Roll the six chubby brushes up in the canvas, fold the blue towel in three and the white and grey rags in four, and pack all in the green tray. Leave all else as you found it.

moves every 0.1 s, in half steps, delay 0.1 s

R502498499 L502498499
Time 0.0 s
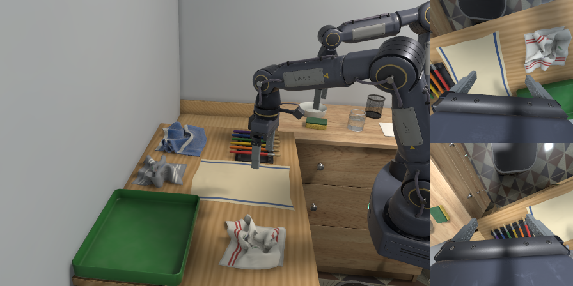C527 R596618577500600500456500410110e673543576 L536630497500600500457500410110e594547450

B504499505
B515496519
B530493537
B544491553
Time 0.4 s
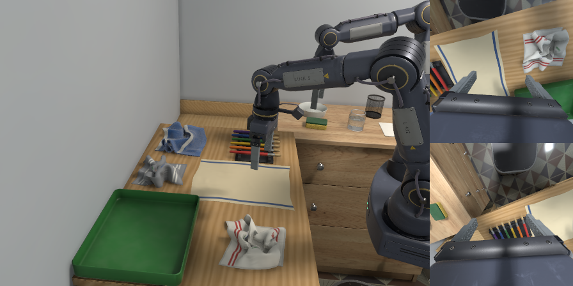C527 R588618577500600500461500408110e664543580 L532630493500600500461500408110e592547450

B552490563
B555490567
B552490563
B546491556
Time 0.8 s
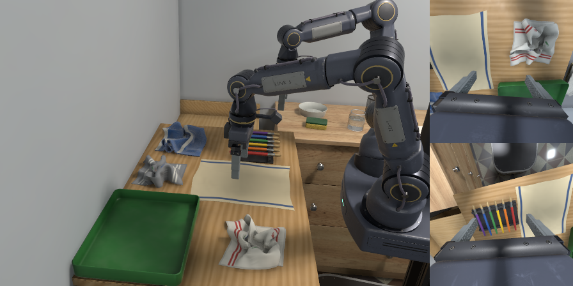C527 R559618574500600500476500403110e638543588 L517630483500600500477500403110e585547449

B534493543
B519496525
hold
hold
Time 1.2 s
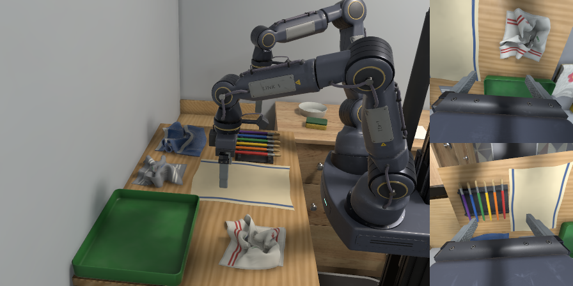C527 R541618569500600500487500401110e615543592 L509630474500600500487500401110e580547448

hold
hold
hold
hold
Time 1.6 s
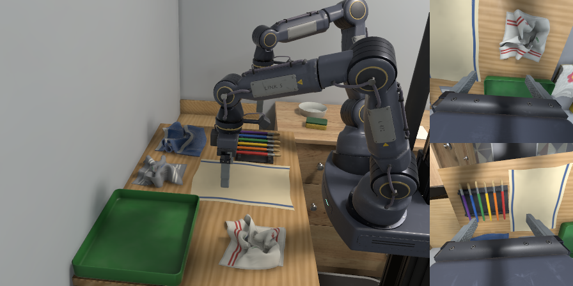C527 R541618569500600500487500401110e614543592 L510630474500600500487500401110e580547448

hold
R502506499500500500460
R502516499500500500460
R502534499500500500460
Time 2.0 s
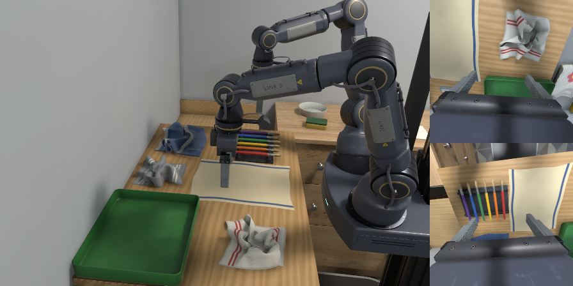C527 R541620569500600500487500401110e614543592 L510630474500600500487500401110e580547448

R501550498
R499564496
R499574496500500500460
R501578498500502500460
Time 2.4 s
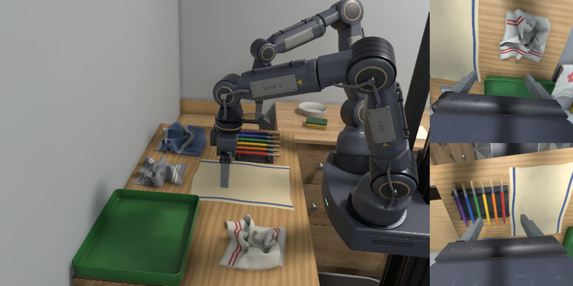C527 R541633569500600500487500401071e609544592 L510630474500600500487500401110e580547448

R501580498501502502460
R501578496501500502460
R501578496500500500460
R501568496
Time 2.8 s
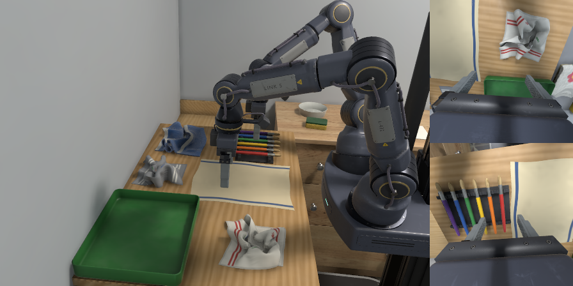C527 R541650568500600500486500401070e601547592 L510630474500600500487500401110e580547448

R499558498
R501538498501500502465
R502522499
R502510499
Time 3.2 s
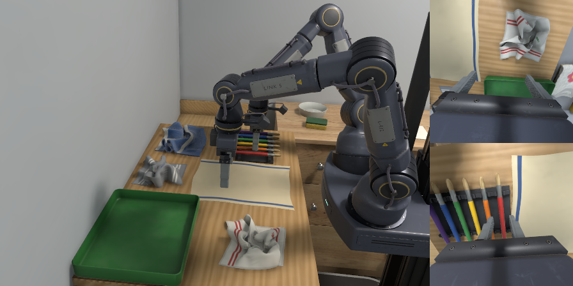C527 R540658568500600500486500401029e595549591 L510630474500600500487500401110e580547448

hold
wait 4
R504498499
hold
R502498499
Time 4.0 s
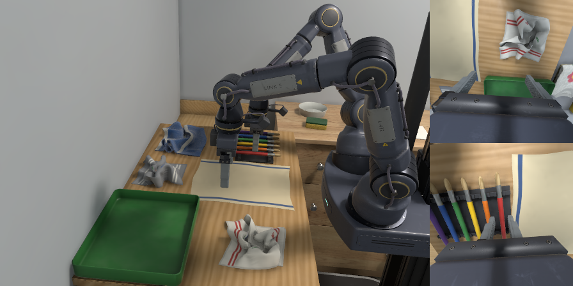C527 R540659568500600500486500401028e595549591 L510630474500600500487500401110e580547448

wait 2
R502502501
R502506501
R502514499
R502520499
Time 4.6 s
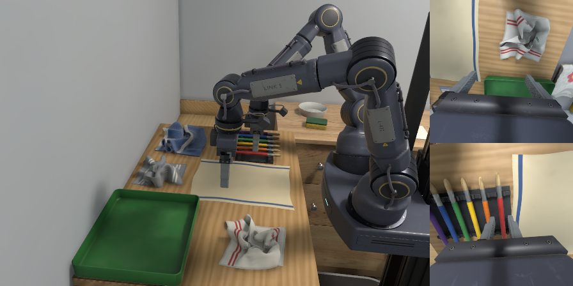C527 R541660568500600500486500401028e594549591 L510630474500600500487500401110e580547448

R502522499
R502522499
R502516499
R502510501
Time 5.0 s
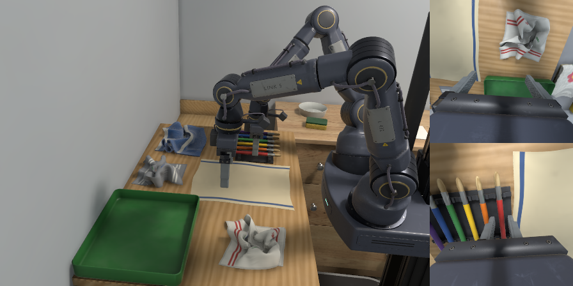C527 R541665567500600500486500401028e591551590 L510630474500600500487500401110e580547448

hold
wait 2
R502498499500500500495
hold
hold
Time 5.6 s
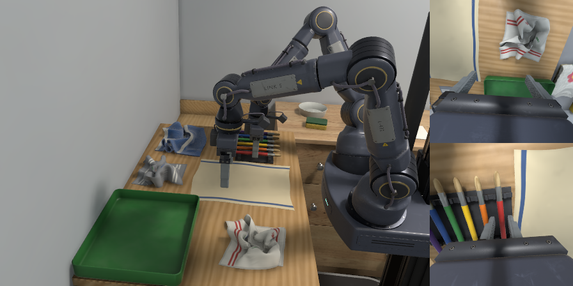C527 R541666568500600500486500401028e590551590 L510630474500600500487500401110e580547448

hold
R500500500500500500495
hold
R502498499500500500495
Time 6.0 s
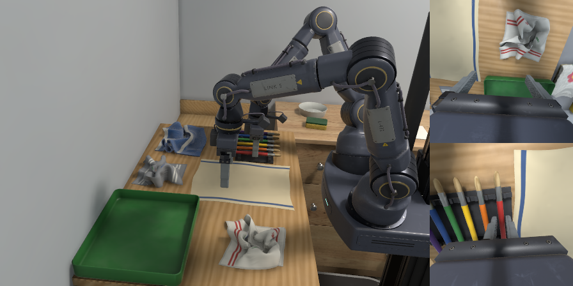C527 R541666568500600500486500401018e590551590 L510630474500600500487500401110e580547448

hold
R502498499500500500496
hold
hold
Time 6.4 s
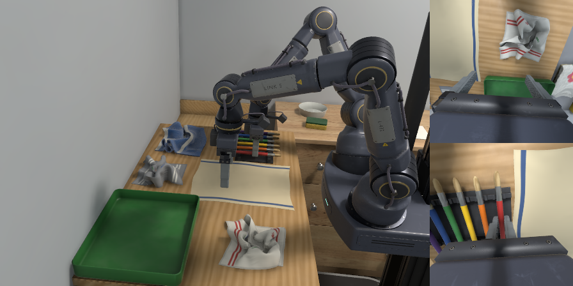C527 R541666568500600500486500401012e590551590 L510630474500600500487500401110e580547448

hold
R502500501500500500497
R502500501500500500497
R502500501500500500497
R502500499500500500497
R502500499500500500497
R502498499500500500497
R502492499500500500497
R502482499500500500497
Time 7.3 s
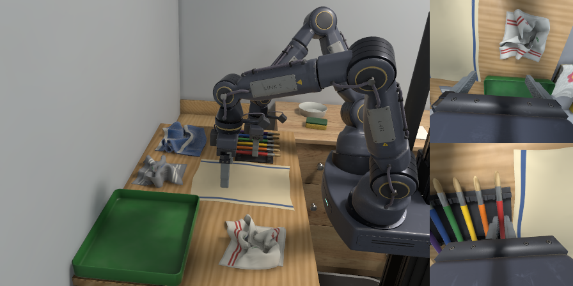C527 R541666568500600500486500401012e590551590 L510630474500600500487500401110e580547448

R502472499500500500497
R497468497498496501497
R492470488498488501497
R488478480500480500497
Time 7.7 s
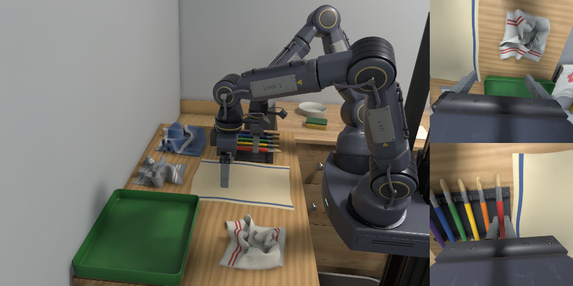C527 R540660567500600500488500401012e594549591 L510630474500600500487500401110e580547448

R485488477502470499497
R482496474500464500497
R481500470500464500497
R480500470501464502497
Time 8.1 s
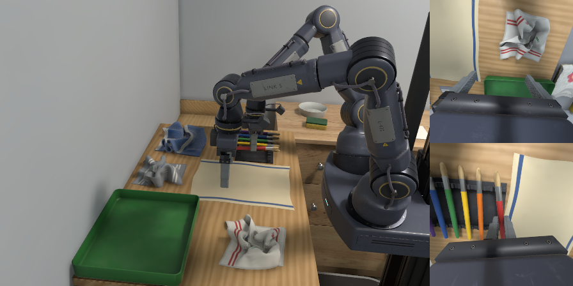C527 R537658563500600500507500400012e591550590 L510630474500600500487500401110e580547448

R480500470501464502497
R480502470500464500497
R481502470500464500497
R481502470498464501497
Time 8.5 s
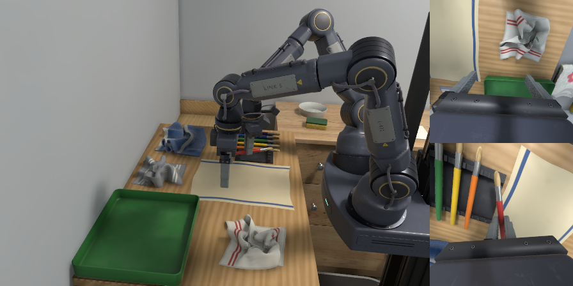C527 R532659556500600500535500406012e585553588 L510630474500600500487500401110e580547448

R480500470498464501497
R480500470500464500497
R480500470500464500497
R481500470500464500497
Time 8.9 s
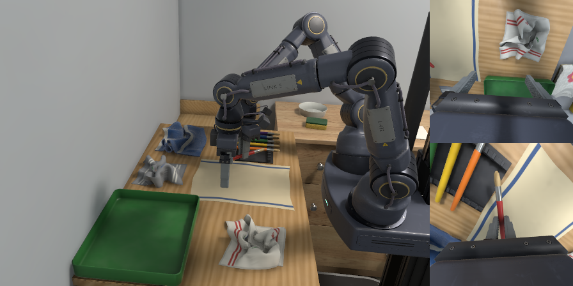C527 R528659550500600500556500417012e581556587 L510630474500600500487500401110e580547448

R481502470501464502497
R481500470501464502505
R479500468500464500500
R480500470500464500500
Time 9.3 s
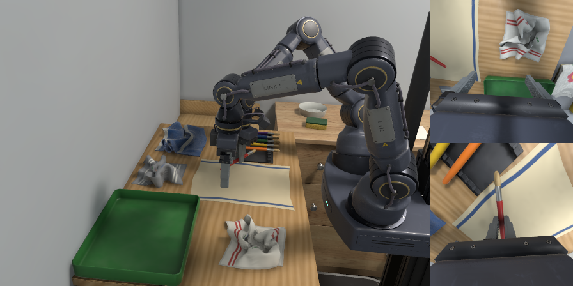C527 R523659543500600500578500437012e574560584 L510630474500600500487500401110e580547448

R480502470500464500500
R480502470498464501500
R480500470498464501500
R482502472501464502500
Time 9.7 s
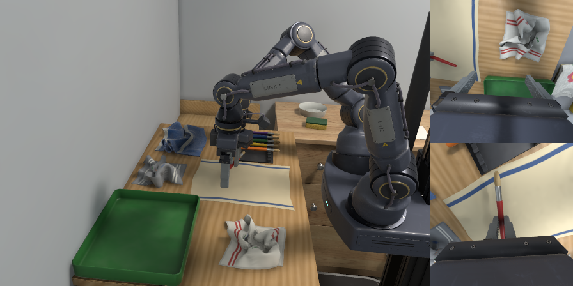C527 R518660537500600500590500457012e570563582 L510630474500600500487500401110e580547448

R484504473501464502500e475526492
R486508479500470500500e476526494
R488514485500480500500
R493520489500488500500
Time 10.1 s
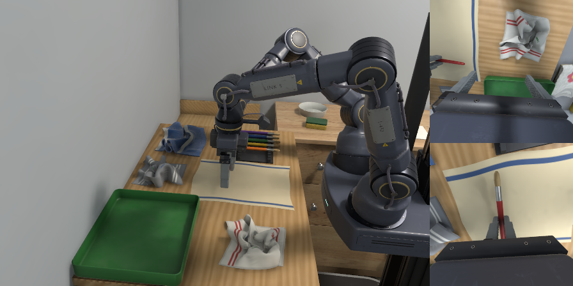C527 R514661532500600500598500482012e565569580 L510630474500600500487500401110e580547448

R498524494
R501526498
R502524499
R502518501
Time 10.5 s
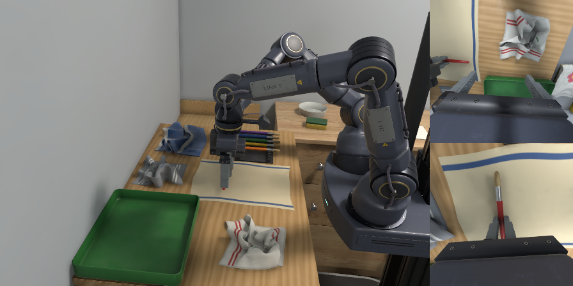C527 R513666530500600500599500486012e563571579 L510630474500600500487500401110e580547448

R502510501
R502504501
hold
hold
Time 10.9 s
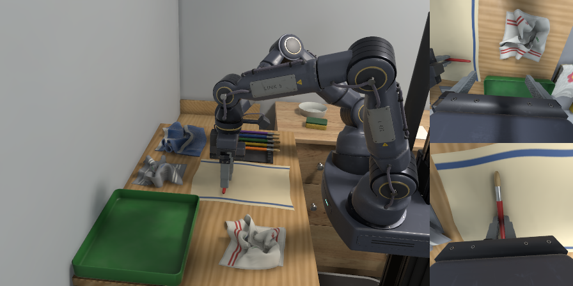C527 R513669530500600500599500486012e562572578 L510630474500600500487500401110e580547448

hold
R502500499
hold
R500502500
R501502502
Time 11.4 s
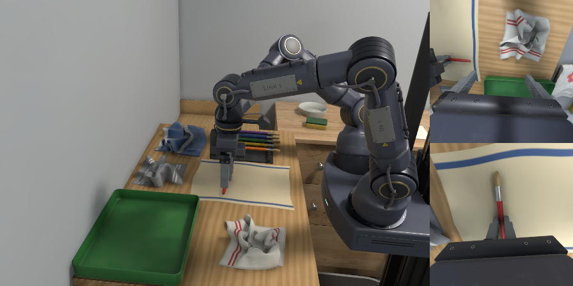C527 R513669530500600500599500486012e562573578 L510630474500600500487500401110e580547448

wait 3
R502498499500500500510
R502498499500500500508
hold
hold
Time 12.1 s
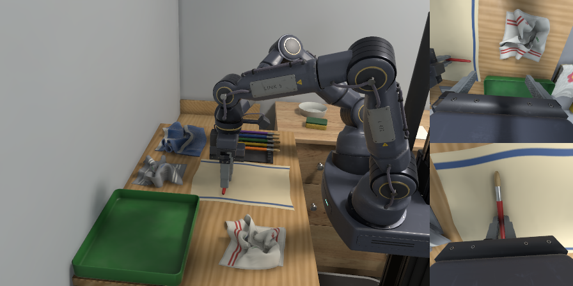C527 R513670530500600500599500486012e562573578 L510630474500600500487500401110e580547448

hold
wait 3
R502494501500500500507
R502488501
R502478499
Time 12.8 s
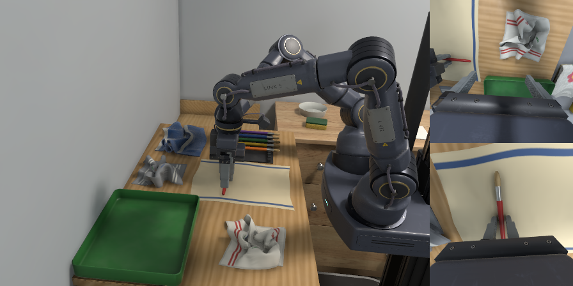C527 R513669530500600500599500486020e562573578 L510630474500600500487500401110e580547448

R502470501
R506464507500502500500
R509464512500508500500
R514472521500518500500
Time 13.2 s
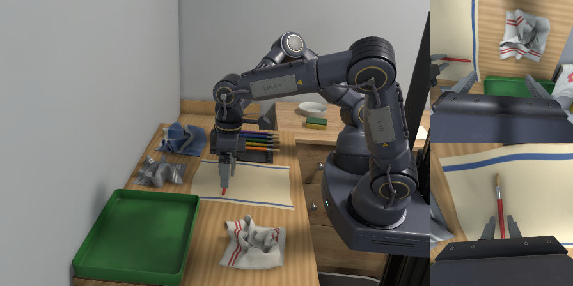C527 R513664531500600500599500485027e564570579 L510630474500600500487500401110e580547448

R518484528500528500500
R520492534500534500500
R522494534500536500500
R522496535500536500500
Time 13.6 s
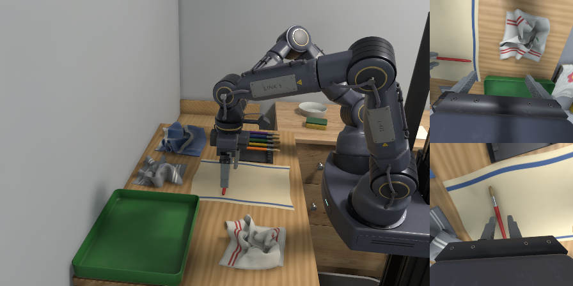C527 R517660537500600500594500465027e570564583 L510630474500600500487500401110e580547448

R523498537500536500500
R523498537500536500500
R525496537500534500500
R524496535500534500500
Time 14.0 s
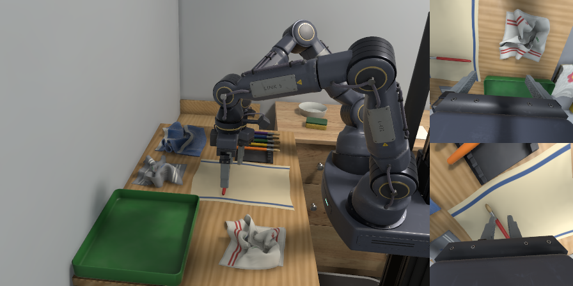C527 R521660544500600500581500442027e575560586 L510630474500600500487500401110e580547448

R523496537500536500500
R522496535500534500500
R523498537500534500500
R525498537500536500500
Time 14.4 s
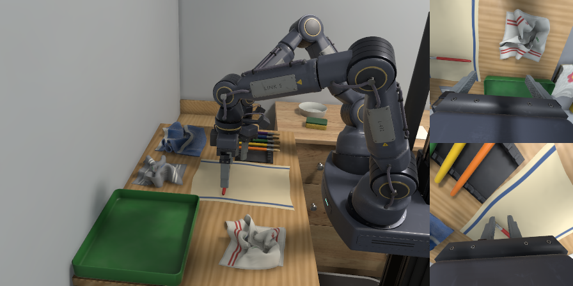C527 R525659551500600500567500425027e579557588 L510630474500600500487500401110e580547448

R523496537500534500500
R522496535500534500500
R523496537500536500500
R524498535500534500500
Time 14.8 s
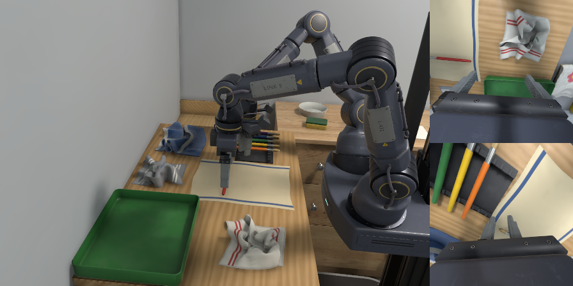C527 R531659559500600500543500410027e587553591 L510630474500600500487500401110e580547448

R525496537500534500500
R524496535500536500500
R522496535502536499500
R523498537502536499500
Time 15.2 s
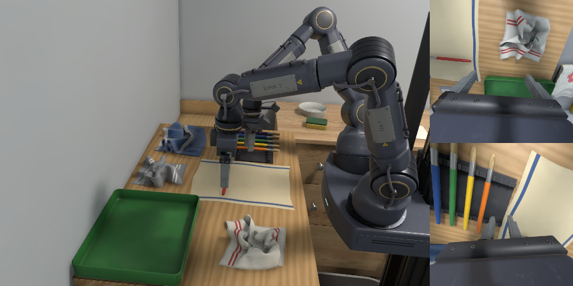C527 R535658566500600500522500402027e591551592 L510630474500600500487500401110e580547448

R522498535500534500500
R522500534500534500500
R518504528500532500500
R514516521500522500500
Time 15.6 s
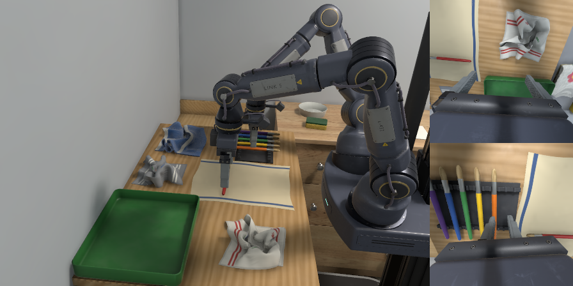C527 R539658574500600500493500400027e596549593 L510630474500600500487500401110e580547448

R510526514500510500500
R506528507
R504526501e483512507
R502518499
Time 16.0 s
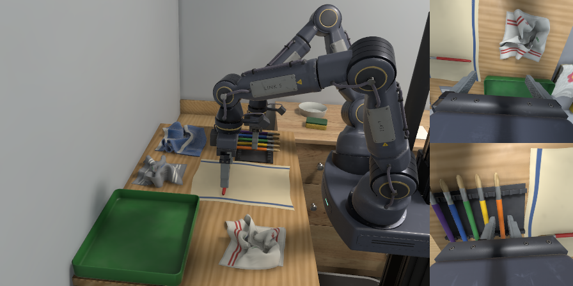C527 R541663577500600500486500401027e594550594 L510630474500600500487500401110e580547448

R502510499
R500504500
hold
hold
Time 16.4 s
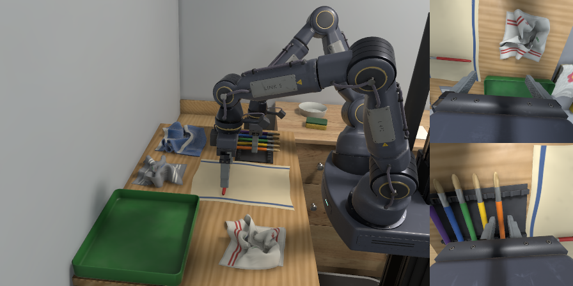C527 R541666576500600500486500401027e593551595 L510630474500600500487500401110e580547448

hold
R502498499500500500495
hold
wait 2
R502498499500500500495
